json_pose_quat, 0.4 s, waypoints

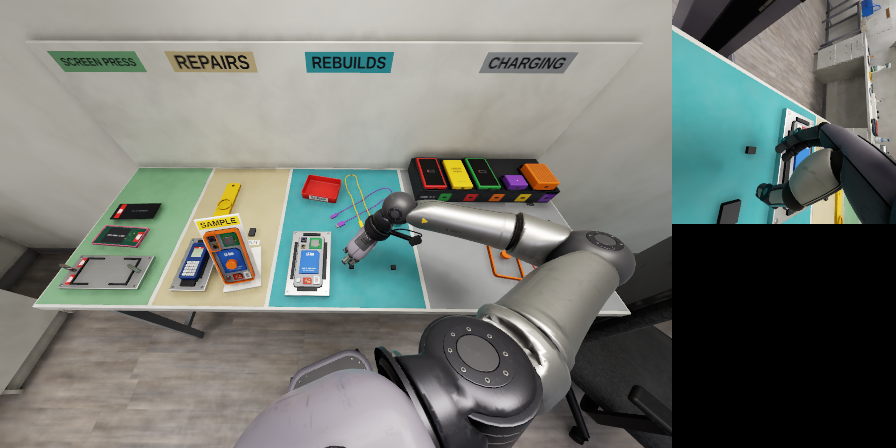R 371 -183 72, 39 -4 -92, -39 90 -20, 39, tips 13 14 105, 20 66 105, 5 65 105, -9 34 56. Base. Head -21 55. Camera 117 -28 626, 54 -20 -82, -35 -94 0
{"arm": {"position": [0.371, -0.183, 0.072], "rotation": [0.188, -0.214, 0.957, -0.063], "gripper": 0.039, "thumb": [0.013, 0.014, 0.105], "index": [0.020, 0.066, 0.105], "middle": [0.005, 0.065, 0.105], "ring": [-0.009, 0.034, 0.056]}, "base": [0.000, 0.000, 0.000], "head": [-0.362, 0.958]}

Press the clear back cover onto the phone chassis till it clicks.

{"arm": {"position": [0.346, -0.258, 0.072], "rotation": [0.137, -0.501, 0.838, -0.167], "gripper": 0.037, "thumb": [0.013, 0.014, 0.104], "index": [0.020, 0.064, 0.105], "ring": [-0.008, 0.034, 0.055]}}
